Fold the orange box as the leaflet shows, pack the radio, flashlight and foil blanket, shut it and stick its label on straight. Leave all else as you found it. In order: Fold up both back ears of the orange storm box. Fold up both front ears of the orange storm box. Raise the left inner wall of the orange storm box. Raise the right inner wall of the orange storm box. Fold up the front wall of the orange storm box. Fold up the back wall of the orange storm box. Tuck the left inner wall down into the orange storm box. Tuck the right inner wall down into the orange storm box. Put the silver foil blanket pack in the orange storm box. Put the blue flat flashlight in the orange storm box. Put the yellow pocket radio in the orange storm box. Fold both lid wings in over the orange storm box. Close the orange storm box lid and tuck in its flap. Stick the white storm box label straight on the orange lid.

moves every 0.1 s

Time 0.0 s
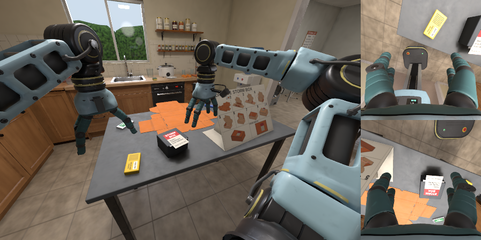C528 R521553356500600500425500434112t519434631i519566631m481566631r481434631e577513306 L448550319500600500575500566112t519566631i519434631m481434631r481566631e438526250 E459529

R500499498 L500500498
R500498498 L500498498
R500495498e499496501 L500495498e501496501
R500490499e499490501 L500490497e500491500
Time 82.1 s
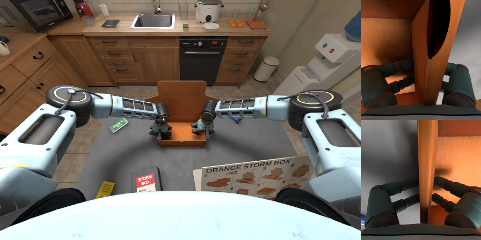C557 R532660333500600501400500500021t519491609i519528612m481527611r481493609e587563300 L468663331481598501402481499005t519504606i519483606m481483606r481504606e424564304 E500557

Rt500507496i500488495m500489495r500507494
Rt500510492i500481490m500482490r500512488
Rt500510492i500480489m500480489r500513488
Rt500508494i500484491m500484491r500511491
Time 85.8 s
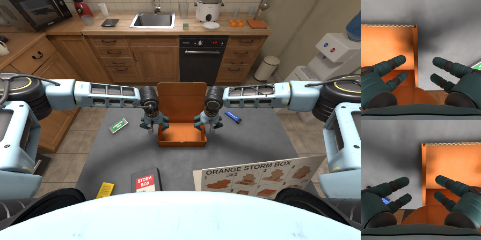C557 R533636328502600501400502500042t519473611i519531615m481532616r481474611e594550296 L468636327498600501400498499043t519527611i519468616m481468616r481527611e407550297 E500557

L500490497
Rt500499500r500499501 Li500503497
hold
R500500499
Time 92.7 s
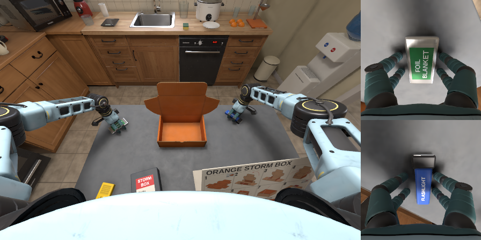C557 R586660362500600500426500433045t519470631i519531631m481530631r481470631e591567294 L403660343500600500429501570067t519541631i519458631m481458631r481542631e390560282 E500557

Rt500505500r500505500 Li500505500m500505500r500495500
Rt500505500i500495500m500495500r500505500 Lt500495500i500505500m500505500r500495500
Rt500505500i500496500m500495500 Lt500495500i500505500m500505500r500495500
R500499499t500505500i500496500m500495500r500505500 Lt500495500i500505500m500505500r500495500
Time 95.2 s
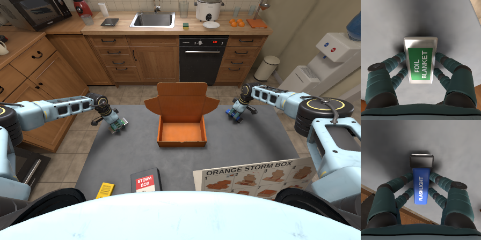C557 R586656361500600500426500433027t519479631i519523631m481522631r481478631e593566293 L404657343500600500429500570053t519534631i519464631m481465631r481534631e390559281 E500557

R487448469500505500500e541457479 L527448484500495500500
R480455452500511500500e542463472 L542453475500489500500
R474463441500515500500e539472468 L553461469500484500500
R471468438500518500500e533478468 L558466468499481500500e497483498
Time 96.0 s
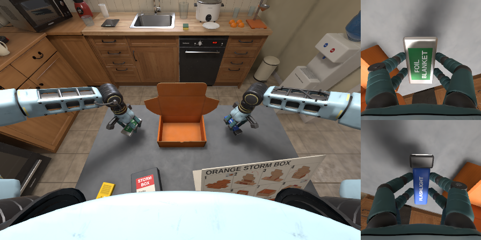C557 R566634330500600502407501462027t519479631i519523631m481522631r481478631e614548278 L438634328500600501408500539053t519534631i519464631m481465631r481534631e386546280 E500557

R431493489499520501500e471497534 L572494498499479499500
R427497499499520501500 L572498503499479500500
R426499503499520501500 L573499505500479499500
R425498504500520501500 L570499503500480499500
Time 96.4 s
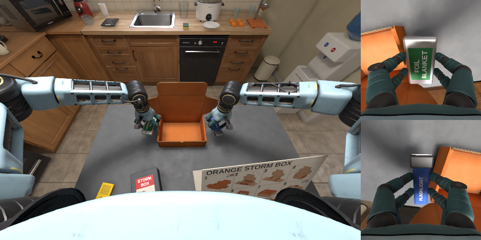C557 R542632329500600500401500485027t519479631i519523631m481522631r481478631e603547289 L462632329499600500401500516053t519534631i519464631m481465631r481534631e400546292 E500557

R425498504500517501500 L551498501500485499500
R426501503500513501500e442506533 L528498499
R434515503500508501500
R446531502
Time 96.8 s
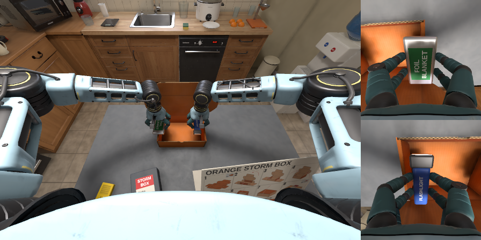C557 R519635331500600500400500499027t519479631i519523631m481522631r481478631e585549300 L472632329500600499400500506053t519534631i519464631m481465631r481534631e409547298 E500557

R465550501
R484560500
R496555499
R501542499
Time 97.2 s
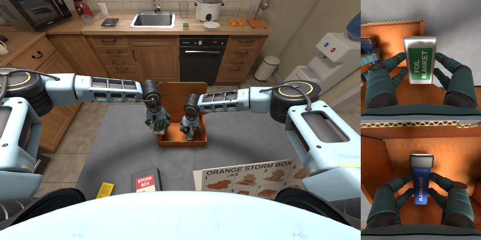C557 R512653331500600500400500500027t519479631i519523631m481522631r481478631e574560303 L472632329500600500400500506053t519534631i519464631m481465631r481534631e409547298 E500557

R501527499
R500516499t500505498i500491497m500491497r500509497e492508500
R500508499t500502499i500497499m500497499r500503499
Rt500499500i500501500m500501500r500499500
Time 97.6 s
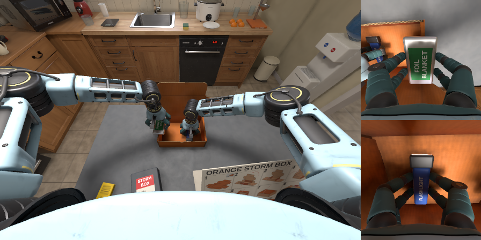C557 R512659331500600500400500500028t519479630i519523631m481522631r481478631e572564303 L472632329500600500400500506053t519534631i519464631m481465631r481534631e409547298 E500557

R501501499t500497500i500503500m500503500r500497500
Rt500495500i500505500m500505500r500495500
Rt500489500i500510500m500510500r500490500
Rt500491500i500507500m500508500r500492500
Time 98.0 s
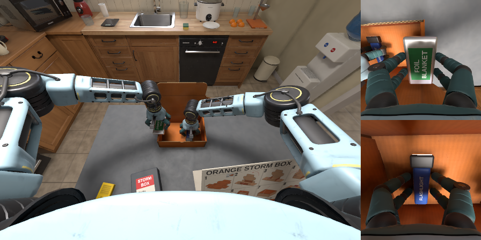C557 R512659331500600500400500500038t519473630i519528631m481527631r481473631e572564303 L472632329500600500400500506053t519534631i519464631m481465631r481534631e409548298 E500557

hold
hold
hold
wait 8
R501480499
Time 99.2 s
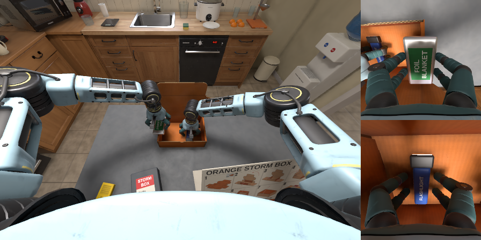C557 R512659331500600500400500500049t519467630i519532631m481532631r481468631e572564303 L472632330500600500400500506053t519534631i519464631m481465631r481534631e409547298 E500557

R501461499
R501447499
R502443498500498500500e514468501
R509443497500491500500
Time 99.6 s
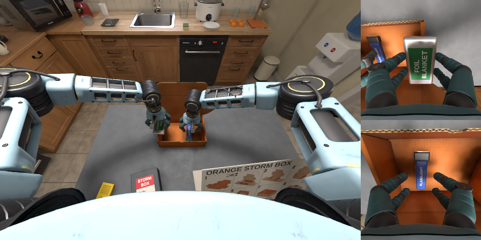C557 R513642331499600501400499499049t519467630i519532631m481532631r481468631e576556303 L472632329500600500400500506053t519534631i519464631m481465631r481534631e409547298 E500557

R518446496501481500500
R531455493501469501500
R542464491502460502500 L503499498
R551472490502454502500 L516499497501499500500
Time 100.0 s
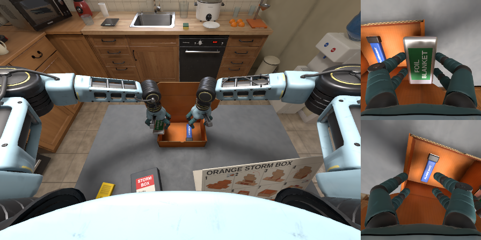C557 R523627329497600503407498464049t519467630i519532631m481532631r481468631e588547299 L473632329501600500400501506053t519534631i519464631m481465631r481534631e409547298 E500557

R554475489502452502500e550486468 L531500496501497500500
R556477489502452501500 L544503500500496500500
R556478489502452501500 L548508504500496500500
R555479489502451501500 L539523506500497500500
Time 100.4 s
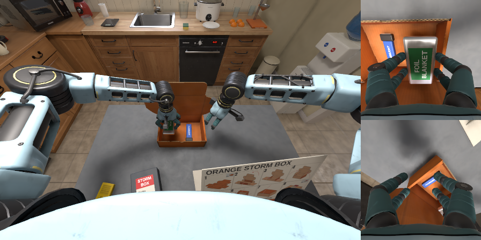C557 R539620327494600503434498425049t519467630i519532631m481532631r481468631e605543287 L484633330500600499400500502053t519534631i519464631m481465631r481534631e419549302 E500557

R555478489502451502500 L526538505501497500500e534522507
R554478489502451502500 L512550502e526527503
R551479489502454501500 L504553500
R536485492501467500500 L500547498
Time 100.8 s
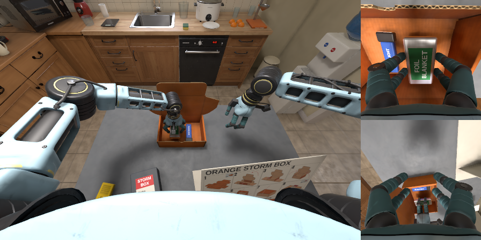C557 R557613324489599502484500401049t519467630i519532631m481532631r481468631e617543271 L491648331500600499400500499053t519534631i519464631m481465631r481534631e429558304 E500557

L498537498
R506497497500493500500 L498525499
L498516499t500493499i500511499m500510499r500490499
Lt500498500i500504500m500503500r500497500
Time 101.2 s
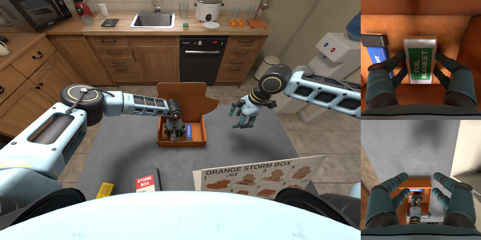C557 R562611323489599501500501400049t519467630i519532631m481532631r481468631e620544267 L491659331500600500400500499053t519534631i519464631m481465631r481535631e432564303 E500557

L499503499t500501500i500499500m500499500r500501500
Lt500503500i500497500m500497500r500503500
Lt500505500i500495500m500495500r500505500
Lt500509500i500492500m500492500r500508500
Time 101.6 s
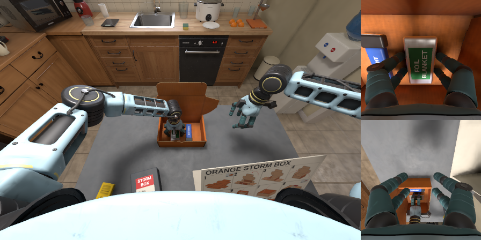C557 R562611323489599501500501400049t519467630i519532631m481532631r481468631e620544267 L491659331500600500400500499061t519538631i519461631m481461631r481538631e432565303 E500557

Lt500507500i500495500m500494500r500506500
Lt500504500m500497500
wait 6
R498499499 L498500498
L497500498
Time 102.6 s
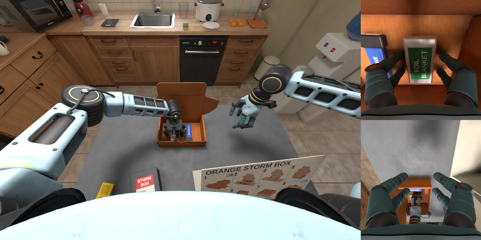C557 R562611323489599500500500400049t519467630i519532631m481532631r481468631e620544267 L491659331500600500400500499070t519543631i519457631m481457631r481543631e432565303 E500557

hold
hold
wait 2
R499498499 L500497499
R499491499e499490503 L500491499e502492500
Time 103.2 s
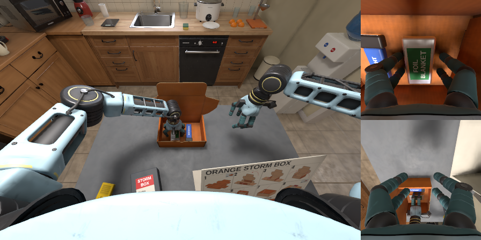C557 R562611323489599500500500400049t519467630i519532631m481532631r481468631e619544268 L491659331500600500400500499070t519543631i519457631m481457631r481543631e431564303 E500557

R499482499e499481503 L499482499e502483500
R499473499e499472503 L499474499e502474500
R498468498e499469502 L499468499e501469501
R498465498e499470502 L499466499e499469501
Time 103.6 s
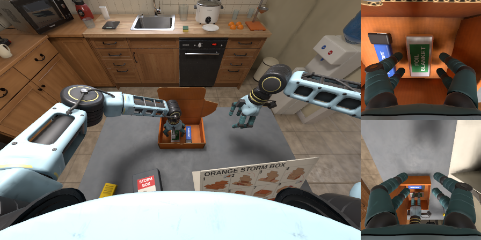C557 R562611323489599500500500400049t519467630i519532631m481532631r481468631e619543268 L491659331500600500400500499070t519543631i519457631m481457631r481543631e431564303 E500557

R499468499e499472502 L499467499e499471501
R499472499e499474502 L499472499e500474500
R499476499e499474502 L499476499e502476500
R499482499e499477503 L499482499e503481499
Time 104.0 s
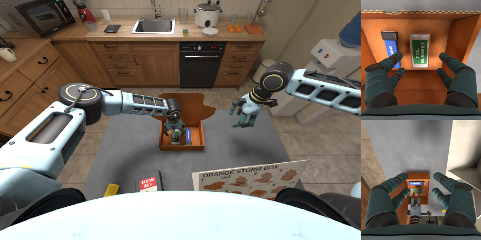C557 R561610323489599500500500400049t519467630i519532631m481532631r481468631e619543268 L491658331500600500400500499070t519543631i519457631m481457631r481543631e431563303 E500557

hold
hold
hold
hold
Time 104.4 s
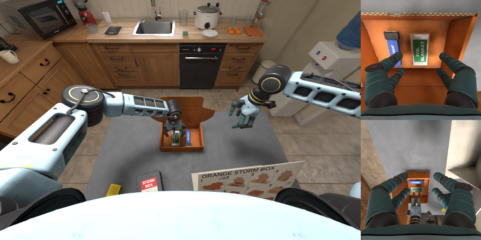C557 R561612323489599500500500400049t519467630i519532631m481532631r481468631e619543268 L491660331500600500400500499070t519543631i519457631m481457631r481543631e432565303 E500557

L482488488t500503500i500497500m500497500r500504500
L464478478t500508500i500492500m500492500r500508500
L447478472500501500500
L437485472499502500500
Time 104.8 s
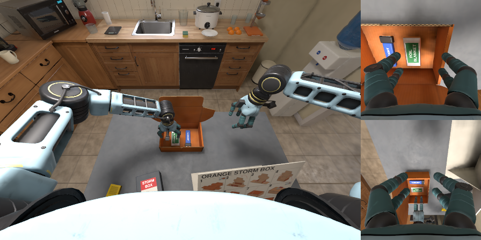C557 R561612323489599500500500400049t519467630i519532631m481532631r481468631e619543268 L482655326500600501400500500082t519549631i519451631m481452631r481548631e420559301 E500557

L432494472499503500500
L432498471499503500500e438498467
L435502465499503500500e438507458
L439504459499504500500e441511451
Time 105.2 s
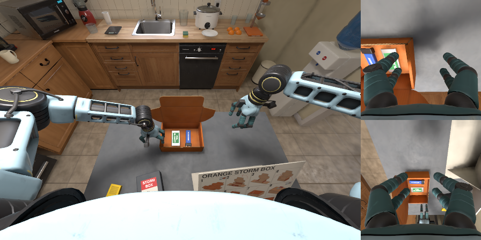C557 R562612323489599500500500400049t519467630i519532631m481532631r481468631e620543268 L463653319501600501400501503086t519551631i519449631m481450631r481550631e400557292 E500557

L442506454e447508447
L444507451499503501500e454505445
L446508450500503501500e459503440
L447508449500504501500
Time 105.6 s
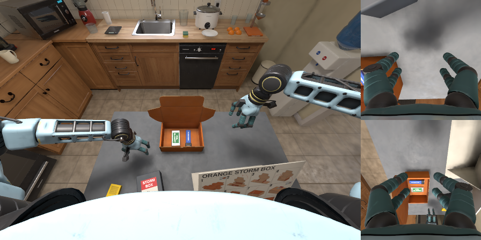C557 R562611323489599500500500400049t519467630i519532631m481532631r481468631e620543268 L441655302501600500400501507086t519551631i519449631m481449631r481550631e383559273 E500557

L450509447
L454510444499503500500
L459512441499503500500
L464514438499503500500
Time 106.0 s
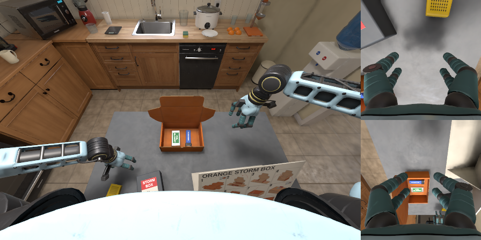C557 R562611323489599500500500400049t519467630i519532631m481532631r481468631e620543268 L425659284501600500401501511086t519551631i519449631m481449631r481550631e374557251 E500557

L467515437500503501500
L469515436500503501500
L475516434500503501500
L481516436e499487478
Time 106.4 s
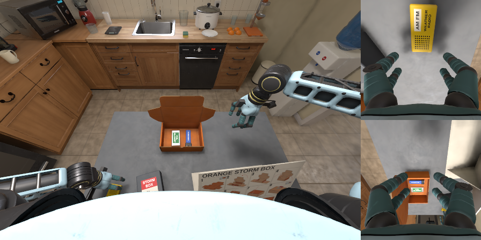C557 R562611323489599500500500400049t519467630i519532631m481532631r481468631e620543269 L415664266500600500401500514086t519551631i519449631m481449631r481550631e372552235 E500557

L490512453e499492491
L495506474499501500500e500496498
hold
hold
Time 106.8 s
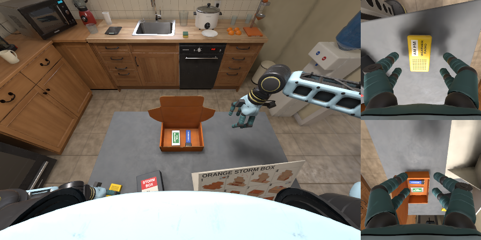C557 R562612324489599500500500400049t519467630i519532631m481532631r481468631e620543269 L411668252500600500401500516086t519551631i519449631m481449631r481550631e372550233 E500557

hold
hold
hold
L501500499
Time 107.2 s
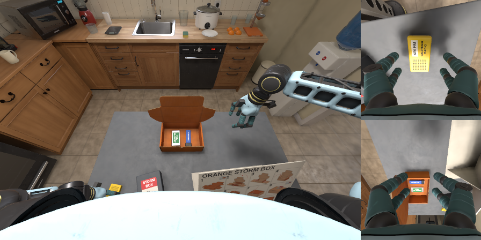C557 R562611323489599501500501400049t519467630i519532631m481532631r481468631e620543269 L411668251500600500401500516086t519551631i519449631m481449631r481550631e372550232 E500557

hold
hold
L501500500
hold
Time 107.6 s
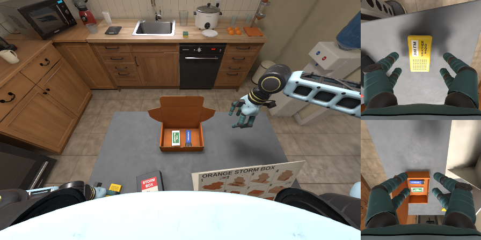C557 R562611323489599500500500400049t519467630i519532631m481532631r481468631e620543269 L412668251500600500401500516086t519551631i519449631m481449631r481550631e372550233 E500557

L501500499
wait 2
L502511501t500494500i500505500m500505500r500495500
L503521503500501500500
L503528503i500505500r500495500
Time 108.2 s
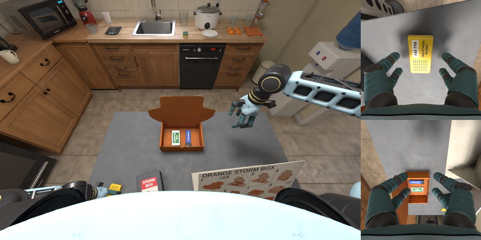C557 R562611323489599501500501400049t519467630i519532631m481532631r481468631e620543269 L412671252500600500401500516079t519547631i519452631m481452631r481548631e372553236 E500557

L502528502t500499500i500501500m500501500r500498500
L501522500t500495500i500507500m500507500r500493500e504519515
L500516499t500498500i500503500m500503500r500498500
Lt500496500i500506500m500505500r500494500
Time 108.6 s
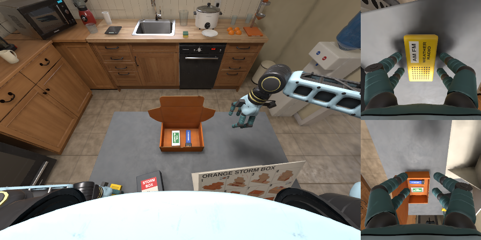C557 R562611323489599500500500400049t519467630i519532631m481532631r481468631e620543268 L413679252500600499401500517070t519543631i519457631m481457631r481543631e373559242 E500557

L501504499501500500500t500501500i500499500m500499500r500501500
L501501499i500499500m500499500
Lt500495500i500505500m500505500r500495500
Li500505500m500505500r500495500
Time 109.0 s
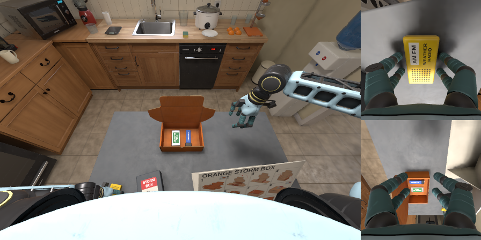C557 R562611323489599501500501400049t519467630i519532631m481532631r481468631e620543269 L413680253500600500401500517070t519543631i519457631m481457631r481543631e373560243 E500557

hold
Lt500495500i500505500m500505500r500495500
Lt500495500i500505500m500505500r500495500
Lt500495500i500505500m500505500r500495500
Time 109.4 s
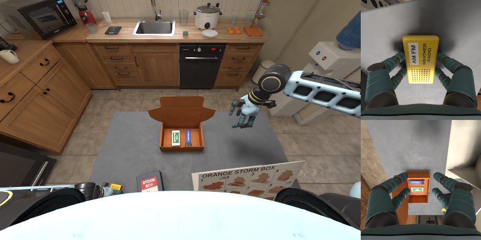C557 R562611323489599500500501400049t519467630i519532631m481532631r481468631e620543269 L413680252500600500401500517056t519535631i519463631m481464631r481536631e373560243 E500557

Lt500500501i500500499m500505500r500499500
Lt500497500i500505500r500495500
Lt500494499i500511499m500510499r500490499
Lt500490498i500515498m500514498r500485498
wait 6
L503480511
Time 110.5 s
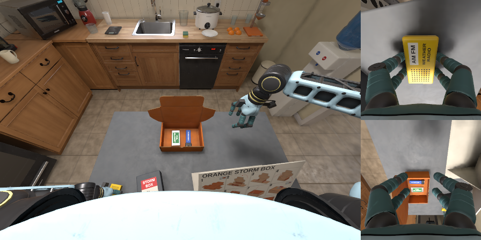C557 R562611323489599500500501400049t519467630i519532631m481532631r481468631e620543268 L413680252500600500401500517053t519534631i519465631m481465631r481534631e373560243 E500557

L506461525
L512455542500499500500
L517460554500498500500
L522467563500497500500
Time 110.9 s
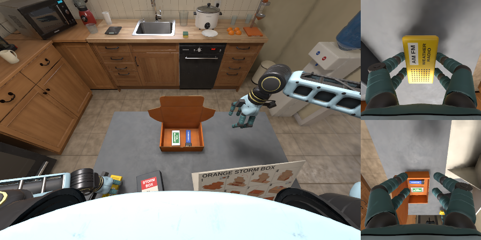C557 R562611323489599501500501400049t519467630i519532631m481532631r481468631e620543269 L415669262500600500401500516053t519534631i519465631m481465631r481534631e372555240 E500557

L525470566500497500500
L531475565500497500500
L538479562500496500500
L545484558501496499500
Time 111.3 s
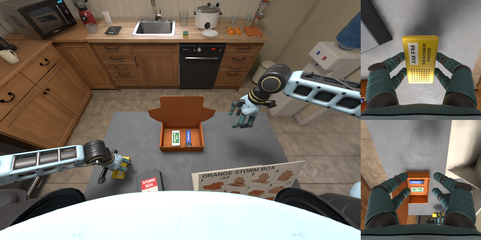C557 R562611323489599500500500400049t519467630i519532631m481532631r481468631e620543268 L425659286500600499401500512053t519534631i519465631m481465631r481534631e374560250 E500557

L549486556501496500500e523522556
L551488555501496500500e529520558
L552488554501496500500e534517557
L554489552501496500500
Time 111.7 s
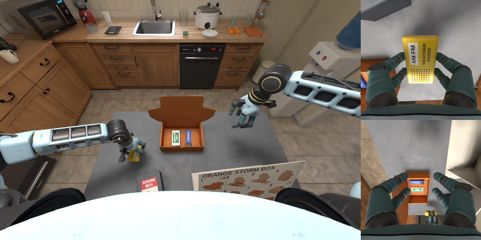C557 R562611323489599501500501400049t519467630i519532631m481532631r481468631e620543268 L441655305500600499400500507053t519534631i519465631m481465631r481534631e383567269 E500557

L557490549501496500500
L562492542501496499500
L566495535501496499500
L569497529
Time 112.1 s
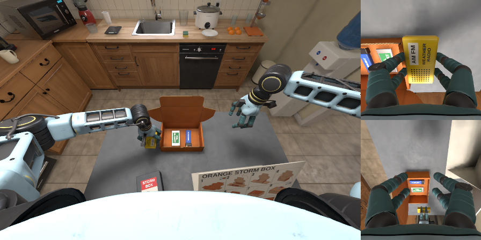C557 R562611323489599500500501400049t519467630i519532631m481532631r481468631e620543268 L459653319500600499400500503053t519534631i519465631m481465631r481534631e398573285 E500557

L570500526501498500500e563511535
L569506524
L563517521
L545537514
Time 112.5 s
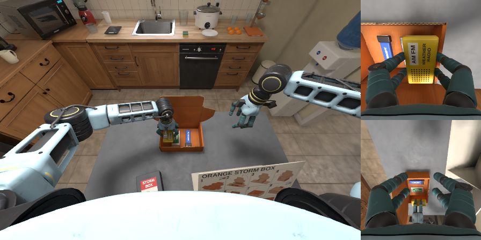C557 R562611323489599501500501400049t519467630i519532631m481532631r481468631e619543268 L484655329499600499400499500053t519534631i519465631m481465631r481534631e420577296 E500557

L525553507
L508552502
L500541500
L497527499
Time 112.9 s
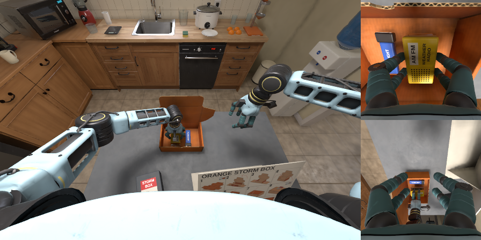C557 R561611323489599501500501400049t519467630i519532631m481532631r481468631e619543268 L491670332499600499400499500053t519534631i519465631m481465631r481534631e432584295 E500557

L497517499t500494499i500511498m500510498r500490498
L498509499t500498500i500504500m500504500r500497500
L499504499t500501500i500499500m500499500r500501500
Lt500503500i500497500m500497500r500503500
